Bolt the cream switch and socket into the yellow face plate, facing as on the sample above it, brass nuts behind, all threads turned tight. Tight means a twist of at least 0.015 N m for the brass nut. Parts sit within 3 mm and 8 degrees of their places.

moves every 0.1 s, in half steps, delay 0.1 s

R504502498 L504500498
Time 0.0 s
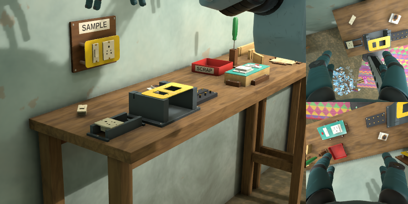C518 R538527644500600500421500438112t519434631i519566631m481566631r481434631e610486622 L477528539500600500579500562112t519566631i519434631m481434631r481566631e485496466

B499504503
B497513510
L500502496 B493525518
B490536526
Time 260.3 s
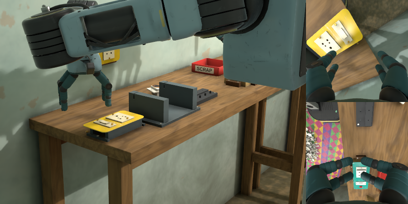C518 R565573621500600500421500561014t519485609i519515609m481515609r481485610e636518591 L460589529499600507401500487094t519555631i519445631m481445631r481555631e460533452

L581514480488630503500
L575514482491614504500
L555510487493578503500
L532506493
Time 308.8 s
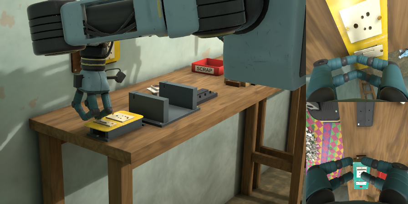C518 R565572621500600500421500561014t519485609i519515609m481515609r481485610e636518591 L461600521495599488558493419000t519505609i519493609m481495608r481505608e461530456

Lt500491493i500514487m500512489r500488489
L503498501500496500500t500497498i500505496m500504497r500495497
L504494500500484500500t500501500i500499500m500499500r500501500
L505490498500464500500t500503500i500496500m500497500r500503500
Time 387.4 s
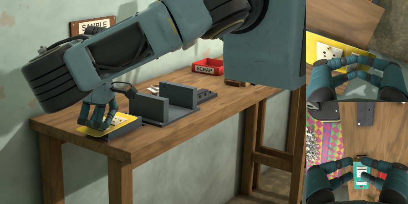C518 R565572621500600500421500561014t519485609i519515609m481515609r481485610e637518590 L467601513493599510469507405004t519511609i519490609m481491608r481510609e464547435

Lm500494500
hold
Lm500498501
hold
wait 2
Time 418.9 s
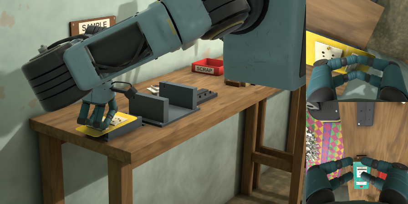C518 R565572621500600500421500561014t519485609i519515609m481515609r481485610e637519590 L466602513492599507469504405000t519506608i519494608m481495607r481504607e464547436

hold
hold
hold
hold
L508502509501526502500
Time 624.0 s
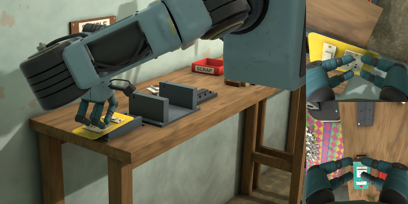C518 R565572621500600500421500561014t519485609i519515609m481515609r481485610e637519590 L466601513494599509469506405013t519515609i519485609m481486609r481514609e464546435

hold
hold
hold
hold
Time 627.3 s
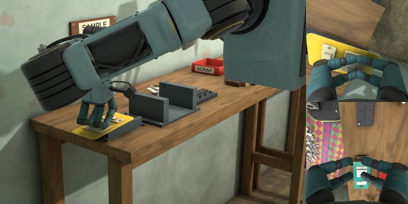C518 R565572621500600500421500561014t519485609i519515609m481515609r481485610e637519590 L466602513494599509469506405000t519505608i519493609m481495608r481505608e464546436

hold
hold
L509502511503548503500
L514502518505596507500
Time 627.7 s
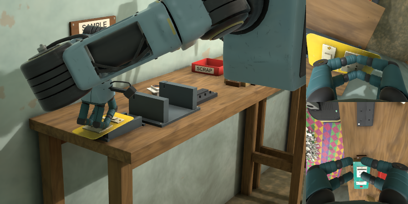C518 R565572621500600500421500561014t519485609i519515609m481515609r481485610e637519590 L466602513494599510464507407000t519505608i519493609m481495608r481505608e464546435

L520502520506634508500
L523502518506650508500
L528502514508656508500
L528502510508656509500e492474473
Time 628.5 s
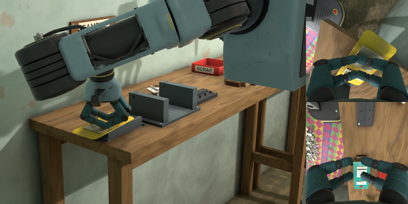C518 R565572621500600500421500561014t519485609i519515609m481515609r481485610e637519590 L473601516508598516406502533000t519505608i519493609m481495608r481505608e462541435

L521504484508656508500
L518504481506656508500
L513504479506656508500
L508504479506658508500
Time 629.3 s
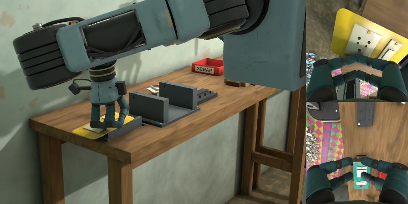C518 R565572621500600500421500561014t519485609i519515609m481515609r481485610e637518590 L476602509514599501548493587000t519505609i519494609m481495608r481505608e460537437

L492504491503608507500
L496504495502562504500
hold
Lt500489489i500517484
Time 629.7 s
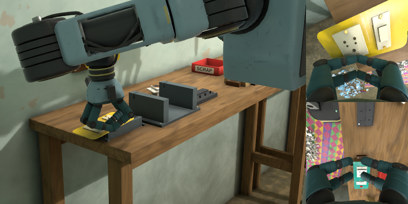C518 R565572621500600500421500561014t519485609i519515609m481515609r481485610e637518590 L474602507510599496588493547000t519506610i519494608m481495608r481505608e460536438

hold
hold
L503502501t500491492i500513489m500512490r500488490
L501500497500498500500t500497498i500505497m500504497r500496497
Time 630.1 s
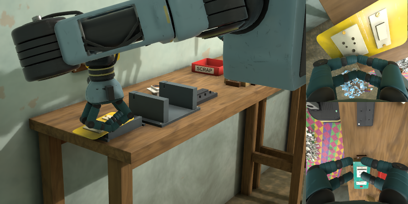C518 R565572621500600500421500561014t519485609i519515609m481515609r481485610e637518590 L474602507510599496589493545000t519506609i519494608m481495608r481505608e460536438

L504496498499484498500t500501500i500499500m500499500r500501500
L504490500497472499500t500504500i500497500m500497500r500503500
L504492500497474499500t500509500i500493500m500493500r500508500
Lm500493500
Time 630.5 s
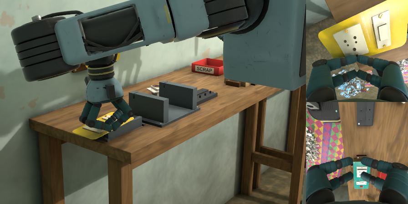C518 R565572621500600500421500561014t519485609i519515609m481515609r481485610e637518590 L474601507510599496584493554002t519509609i519491609m481492608r481508609e460535437

L503498503500492500500i500495500
L503500503
hold
hold
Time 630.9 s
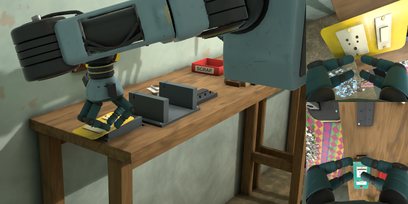C518 R565572621500600500421500561014t519485609i519515609m481515609r481485610e637518590 L474600507511599497582493557012t519515609i519486609m481486609r481514609e460535437

L508500508498456496500
L512500517495410493500
L514500522494374492500
L512500523492360492500
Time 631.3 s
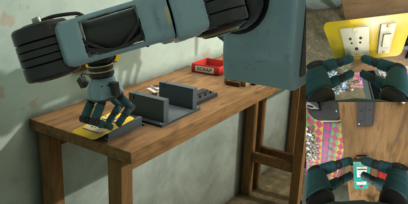C518 R565572621500600500421500561014t519485609i519515609m481515609r481485610e637518590 L475600509515599501546493588012t519515609i519486609m481486609r481514609e460537437

L508500523492356492500
L504500524494354492500
L500500524494354492500e503502468
L495502524494354492500
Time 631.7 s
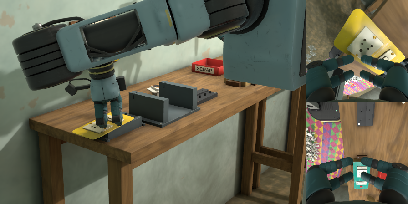C518 R565572621500600500421500561014t519485609i519515609m481515609r481485610e637518590 L476600512515598508478495597012t519515609i519486609m481486609r481514609e461539435

L490500522494354492500
L488500518494352492500
L484502514494352492500
L482502510494352492500
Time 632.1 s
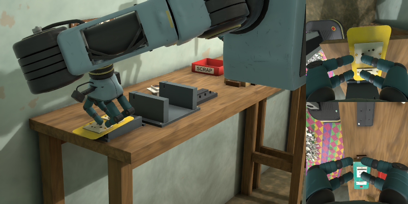C518 R565572621500600500421500561014t519485609i519515609m481515609r481485610e637518590 L473600516509598516409501541012t519515609i519486609m481486609r481514609e461540435

L481502506494354492500
L481502502493354490500
L480502498494354492500e503504477
L482504493494352492500
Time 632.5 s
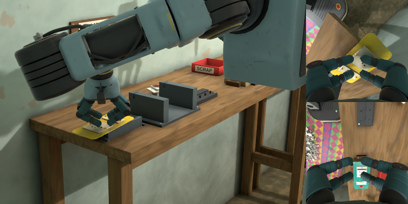C518 R565572621500600500421500561014t519485609i519515609m481515609r481485610e637518590 L469600516500599516408506462012t519515609i519486609m481486609r481514609e462542434

L484504488494352492500
L487504486494358492500
L493508488495388493500
L499512492496422495500
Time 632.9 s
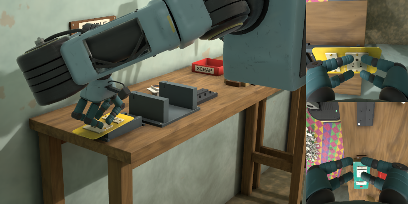C518 R565572621500600500421500561014t519485609i519515609m481515609r481485610e637519590 L467601514495599511452508413012t519515609i519486609m481486609r481514609e463544435

L500512496497456499500
hold
hold
L503502501500498500500
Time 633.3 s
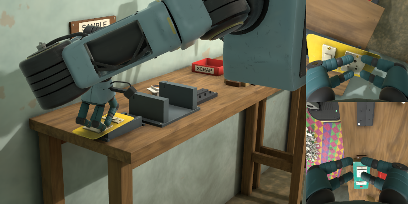C518 R565572621500600500421500561014t519485609i519515609m481515609r481485610e637519590 L466602513494599509469507405012t519515609i519486609m481486609r481514609e464546435

hold
hold
hold
Lt500499499
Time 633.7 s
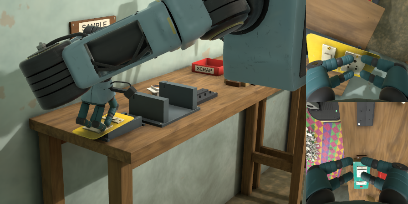C518 R565572621500600500421500561014t519485609i519515609m481515609r481485610e637519590 L466602513494599509469507405012t519515609i519486609m481486609r481514609e464546435

Lt500495499i500505500m500504500r500495500
Lt500495500
Lt500495500m500504500
Lt500495500i500505500m500504500r500495500
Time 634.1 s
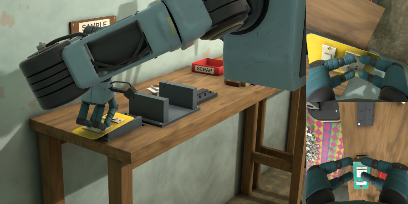C518 R565572621500600500421500561014t519485609i519515609m481515609r481485610e637519590 L466602513494599509469507405003t519509609i519491609m481490609r481509609e464546435

Lt500495500i500505500m500504500r500495500
Lt500495500i500505500m500504500
Lt500497500m500504500
L503502501t500497498i500505497m500504497r500496497
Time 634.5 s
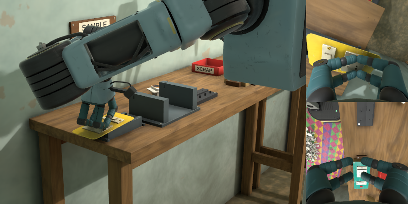C518 R565572621500600500421500561014t519485609i519515609m481515609r481485610e637519590 L466602513494599509469507405000t519506610i519493610m481493609r481506609e463546435

Lt500496497i500507495m500506496r500494496
Lt500491493i500513489m500512490r500487490
Lt500488489i500518483m500516485r500483484
Lr500484485
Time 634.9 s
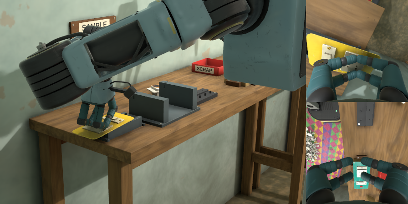C518 R565572621500600500421500561014t519485609i519515609m481515609r481485610e637519590 L466602513494599509469507405000t519505609i519494610m481494608r481504608e464546435

hold
hold
hold
hold
hold
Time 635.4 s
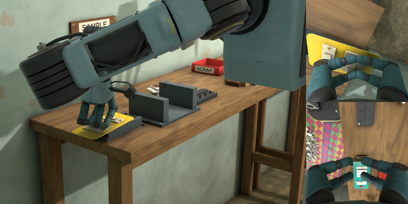C518 R565572621500600500421500561014t519485609i519515609m481515609r481485610e637519590 L466602513494599509469507405000t519505609i519494610m481494608r481504608e464546435

hold
L503502503
hold
L504504505
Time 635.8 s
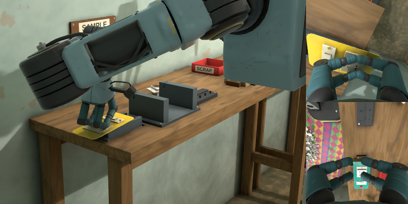C518 R565572621500600500421500561014t519485609i519515609m481515609r481485610e637519590 L466602513494599509469507405000t519505609i519494610m481494608r481504608e463546435

hold
hold
L506504504500508500500
L508504509502548504500
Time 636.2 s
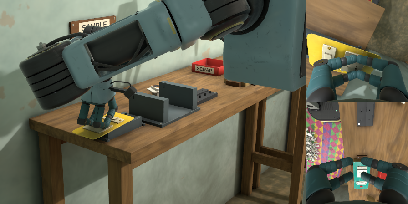C518 R565572621500600500421500561014t519485609i519515609m481515609r481485610e637519590 L466602513494599510467507406000t519505609i519494610m481494608r481504608e464546435

L514502516505594507500
L520502520506630508500
L523502518506648508500
L526502515507654510500
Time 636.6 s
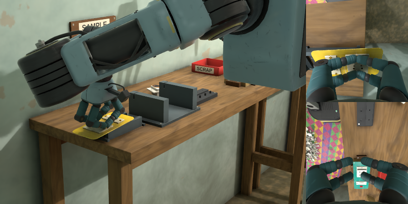C518 R565572621500600500421500561014t519485609i519515609m481515609r481485610e637519590 L468602515498599514421507440000t519505609i519494610m481494608r481504608e463544435

L529502511508656509500
L530502504508658509500e495478474
L530502500508658509500e495476478
L528504494508658509500
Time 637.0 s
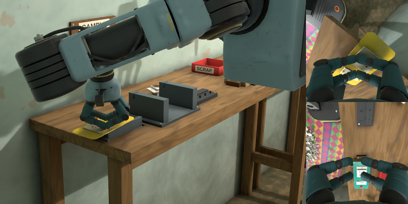C518 R565572621500600500421500561014t519485609i519515609m481515609r481485610e637518590 L473601516508598516405502532000t519505609i519494610m481494608r481504608e462541435

L526504491508658508500
L522504486508658508500
L519504483508658508500
L514504481508658509500
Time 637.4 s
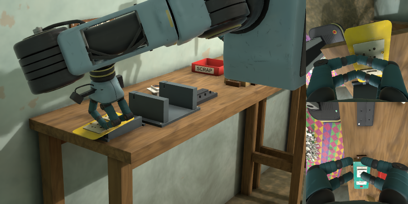C518 R565572621500600500421500561014t519485609i519515609m481515609r481485610e637518590 L476601513515598510464496593000t519505609i519494610m481494608r481504608e461539435

L508506479508658508500t500489491i500518482
L504506479506658508500
L497506479506658508500
L492506482506658508500
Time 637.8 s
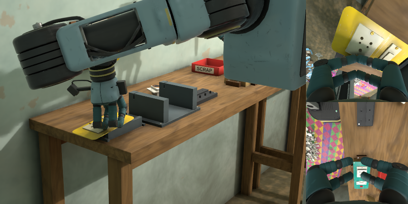C518 R565572621500600500421500561014t519485609i519515609m481515609r481485610e637518590 L476602509514599501538493592000t519506609i519494609m481494608r481504608e461538437

L489506485506650508500
L492504492504610505500e495482485
L498504496502564504500
hold
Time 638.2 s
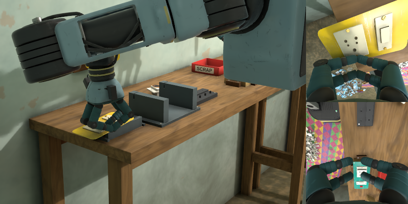C518 R565572621500600500421500561014t519485609i519515609m481515609r481485610e637518590 L474602507510599496587493548000t519506609i519494609m481494608r481504608e460535438

hold
hold
hold
L503502501t500491492i500514488m500512490r500488489
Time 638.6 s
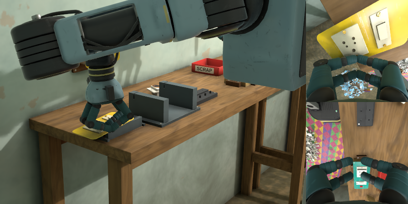C518 R565572621500600500421500561014t519485609i519515609m481515609r481485610e637518590 L474602507509600496589494546000t519506609i519494609m481494608r481504608e460535438

L502502499499498498500t500497498i500505497m500504497r500496497
L504496498499486498500t500501500i500499500m500499500r500501500
L504492500499474498500t500503500i500496500m500497500r500503500
L505490502499474498500t500508500i500492500m500493500r500509500
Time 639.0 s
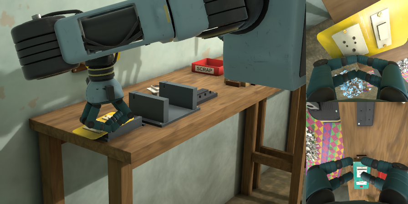C518 R565572622500600500421500561014t519485609i519515609m481515609r481485610e637518590 L474601507510599496586493551000t519507609i519492609m481492609r481506609e460535437

Lm500494500
hold
hold
L503502501
